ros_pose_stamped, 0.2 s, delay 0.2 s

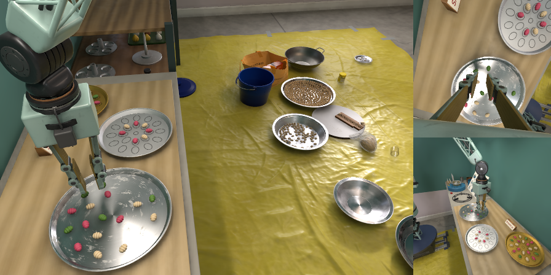R 451 761 80, 1 0 -100, 22 -98 0, 28. Camera -53 538 658, 73 -8 -68, -11 -99 0
pose: {position: {x: 0.4512, y: 0.7607, z: 0.0802}, orientation: {x: 0.994, y: 0.110, z: 0.005, w: 0.002}}
gripper: {position: 0.0280}

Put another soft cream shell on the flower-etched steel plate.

pose: {position: {x: 0.4185, y: 0.7684, z: 0.0675}, orientation: {x: 0.986, y: 0.169, z: 0.002, w: -0.001}}
